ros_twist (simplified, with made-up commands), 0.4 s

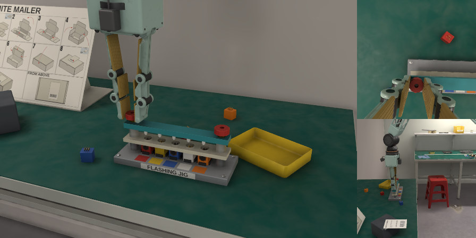R 737 -303 112, 0 0 -100, -10 -100 0, 28. Camera 109 -652 416, 84 33 -42, 36 -93 -1

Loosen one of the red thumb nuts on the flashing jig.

twist: {linear: {x: 0.000, y: 0.000, z: 0.000}, angular: {x: 0.00, y: 0.00, z: 1.53}}
gripper: {position: 0.025}
